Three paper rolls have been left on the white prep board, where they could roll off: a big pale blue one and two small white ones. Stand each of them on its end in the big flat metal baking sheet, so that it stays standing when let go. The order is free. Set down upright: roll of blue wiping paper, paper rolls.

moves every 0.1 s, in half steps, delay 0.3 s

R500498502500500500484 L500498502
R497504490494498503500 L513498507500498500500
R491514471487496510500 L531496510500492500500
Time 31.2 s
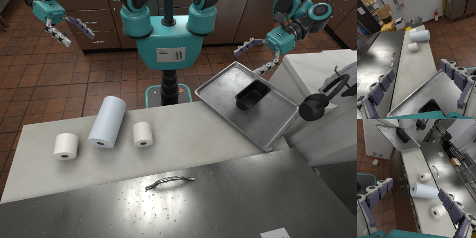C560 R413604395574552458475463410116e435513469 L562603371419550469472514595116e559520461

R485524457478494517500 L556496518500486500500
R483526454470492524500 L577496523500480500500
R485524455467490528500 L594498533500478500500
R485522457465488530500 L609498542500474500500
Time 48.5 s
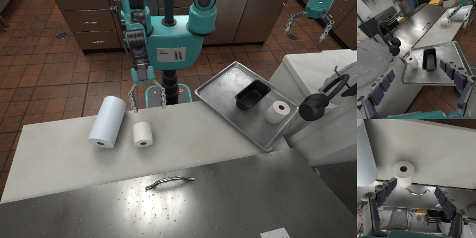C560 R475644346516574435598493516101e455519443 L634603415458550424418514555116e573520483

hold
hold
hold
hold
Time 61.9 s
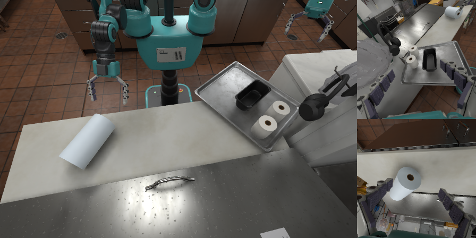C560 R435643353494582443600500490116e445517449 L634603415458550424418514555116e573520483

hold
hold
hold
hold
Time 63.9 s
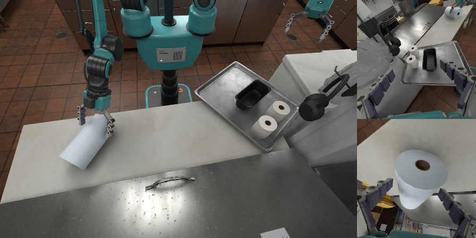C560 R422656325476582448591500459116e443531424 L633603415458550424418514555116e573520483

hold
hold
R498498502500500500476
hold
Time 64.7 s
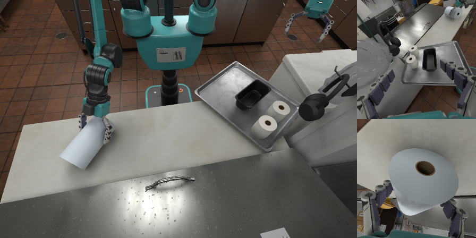C560 R421661323477582448591500459098e442535419 L634603415458550424418514555116e573520483

R498458500
R498434502
R498422504
R498440504
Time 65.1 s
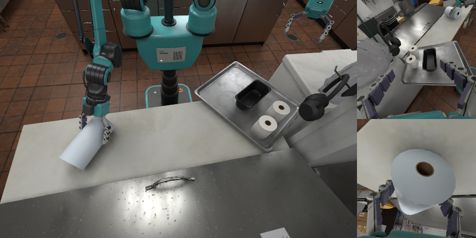C560 R421659322477582448591500459093e442535419 L633603415458550424418514555116e573520483

hold
hold
R498496500
hold
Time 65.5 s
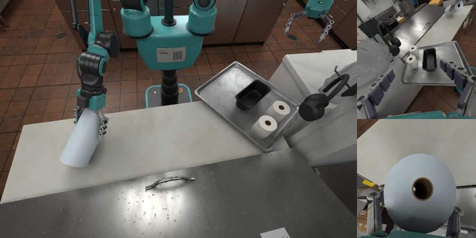C560 R421648323477582448591500459093e443528427 L634603416458550424418514555116e573520483

hold
R504514518498500500500
R512532531
R514546537496500502500
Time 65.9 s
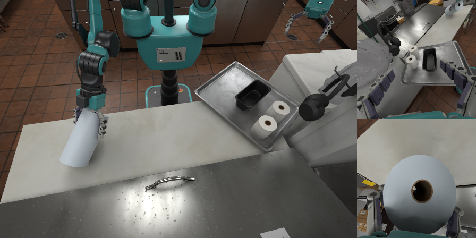C560 R421648323477582448591500459093e443528427 L633603415458550424418514555116e573520483

R514548535
R509544527
R506536521498500500500
R504526514
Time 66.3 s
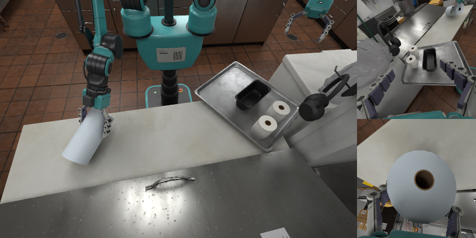C560 R423654327476581446591500459093e443529425 L633603415458550424418514555116e573520483

R501516510500500500523
R501510508
hold
hold
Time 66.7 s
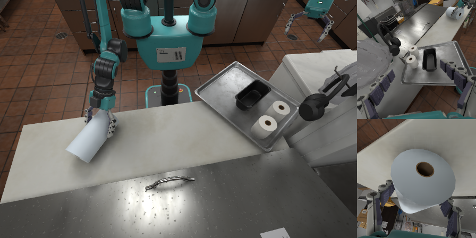C560 R424660330475580445591500459094e444533421 L633603415458550424418514555116e573520483

hold
hold
R493494489
R487492477500502500500
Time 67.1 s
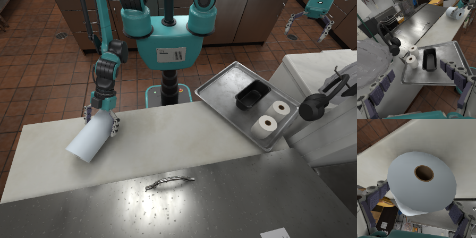C560 R424662331475580446591501459116e444534420 L634603415458550424418514555116e573520483

R483490472
R485490474
R488492481498502498500
R492494487
hold
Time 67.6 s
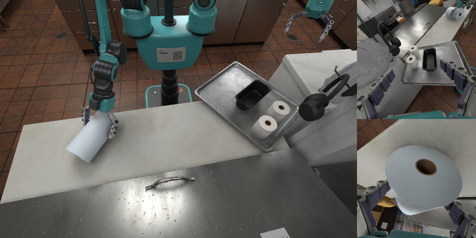C560 R423661327475580446591501458116e443534420 L634603415458550424418514555116e573520483

R496498498500500500500
hold
R496498502500500500472
R498496502
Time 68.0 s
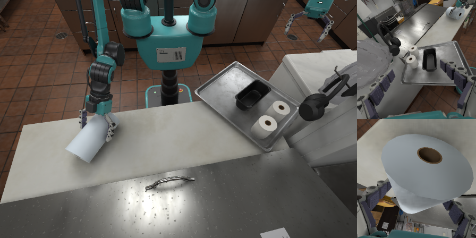C560 R422660325475580446591500458116e443535419 L633603415458550424418514555116e573520483

hold
hold
hold
hold
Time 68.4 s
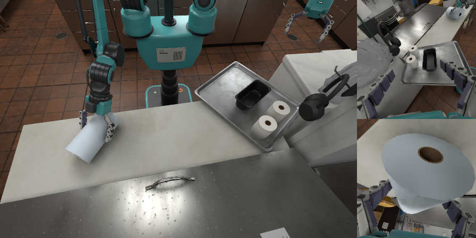C560 R421660325475580446591500458098e443535419 L633603415458550424418514555116e573520483

R498488500
R498470500
R498446502
R498426504
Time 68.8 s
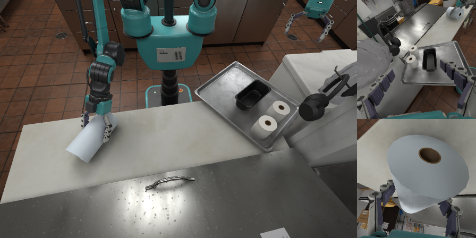C560 R421660325475580446591500458090e443535419 L634603415458550424418514555116e573520483

R498428504
R498452502
hold
hold
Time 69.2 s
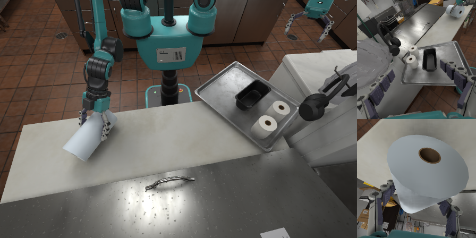C560 R421653324475581446591500458090e443530424 L633603415458550424418514555116e573520483

hold
hold
R522488520500502498500
R548482535499502492500
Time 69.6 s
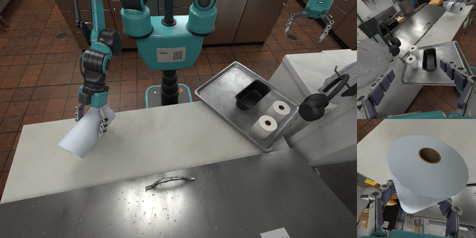C560 R421648324475581446591500458090e444527428 L633603415458550424418514555116e573520483

R576476548498506480500
R591474552497508470500
R599476553500512462500
R603476555501512456500
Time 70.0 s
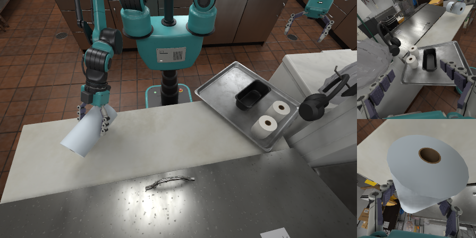C560 R425647326476581446590499457090e445526430 L633603415458550424418514555116e573520483

R607476552503514453500
R609474552505514453500
R613474552507514453500
R612476550511514452500
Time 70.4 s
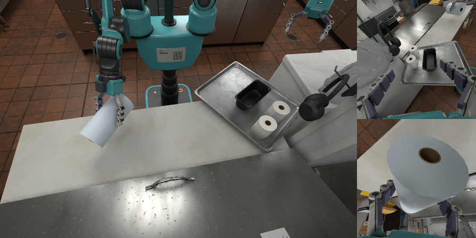C560 R441643335489584447585481452090e448521439 L634603415458550424418514555116e573520483

R612476550513514452500
R612476548515514454500
R614476545517514454500
R616476545519512456500
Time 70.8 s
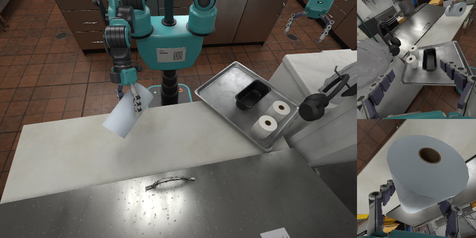C560 R460640344507586450573461444090e450517448 L634603415458550424418514555116e573520483

R616476545521512455500
R616476543523512457500
R616478543525512459500
R616478543528510461500
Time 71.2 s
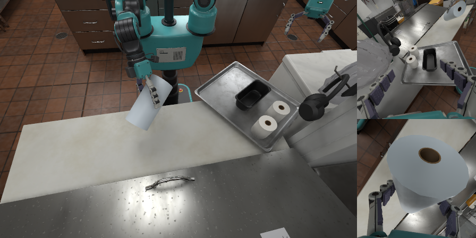C560 R480636351526586456555450434090e452516452 L634603415458550424418514555116e573520483

R618478543530510460500
R618478545532510462500
R616480545534510464500
R614482547534508466500
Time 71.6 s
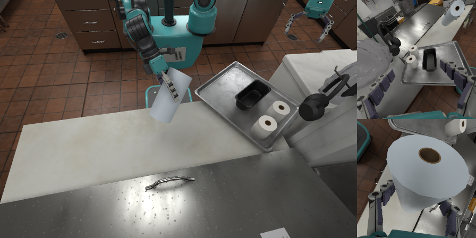C560 R500633358543583466538449423090e454515454 L634603415458550424418514555116e573520483

R612486550537508468500
R613490552539506467500
R611494554541506469500
R607500556541504471500
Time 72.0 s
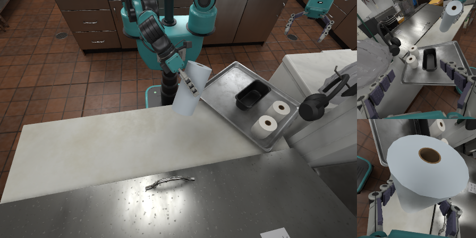C560 R521631365559578478523459412090e458516451 L634603415458550424418514555116e573520483

R600508561541504475500
R592516564540502477500
R585528555534502482500
R575538542527500487500
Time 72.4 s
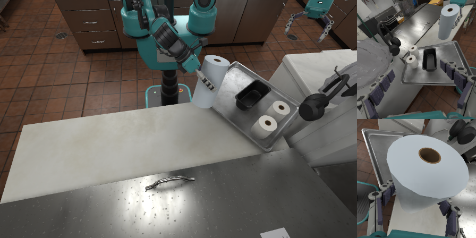C560 R540630374571570493513477404090e463519446 L634603415458550424418514555116e573520483

R555548524517500492500
R534550512
R513544505
R502534502
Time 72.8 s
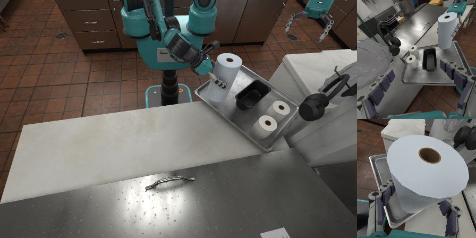C560 R556635383579562505510496401090e472525438 L634603415458550424418514555116e573520483

R498518502
hold
hold
R498500502500500500526
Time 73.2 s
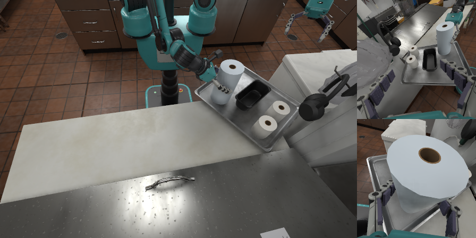C560 R560644385580560508510500400090e477531431 L634603415458550424418514555116e573520483

hold
hold
hold
hold
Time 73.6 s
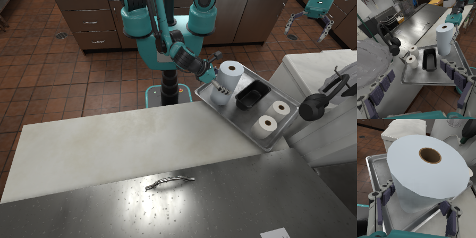C560 R560645384580560508510500400090e478532430 L633603415458550424418514555116e573520483

hold
R494492501
R480476498
R461454496
R441430497
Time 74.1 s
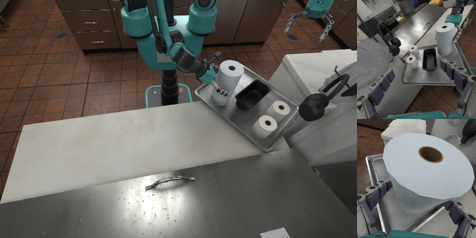C560 R560645385580560508510500400116e478532430 L634603415458550424418514555116e573520483

R431414496
R427406496
R429404494
R433408494
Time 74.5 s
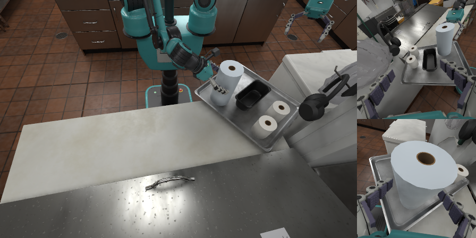C560 R555639384580560508510500400116e473528434 L634603415458550424418514555116e573520483

R439416495
R449430498
R462446498
R478466499
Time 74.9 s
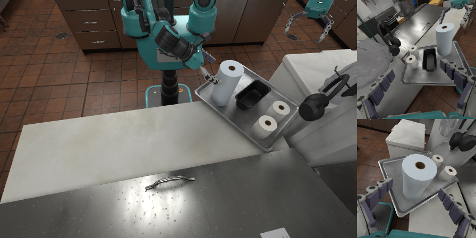C560 R543623383580560508510500400116e463519446 L633603415458550424418514555116e573520483

hold
R496494500
hold
hold
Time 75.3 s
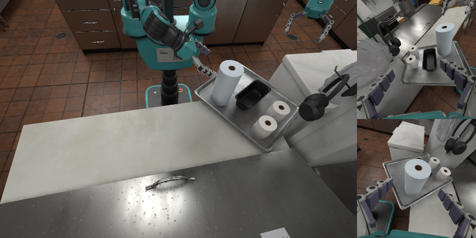C560 R536614382580560508510500400116e457516454 L633603415458550424418514555116e573520483

hold
hold
hold
R496496502
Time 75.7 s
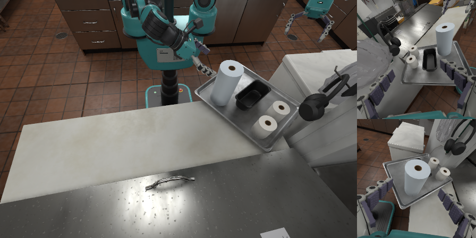C560 R536613382580560508510500400116e457516454 L634603415458550424418514555116e573520483

hold
hold
hold
hold
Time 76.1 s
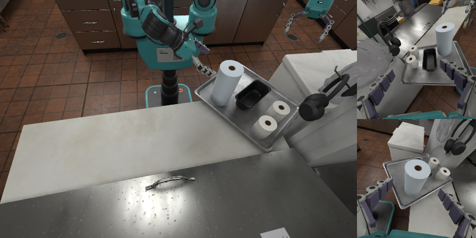C560 R536613382580560508510500400116e457516454 L634603415458550424418514555116e573520483

done
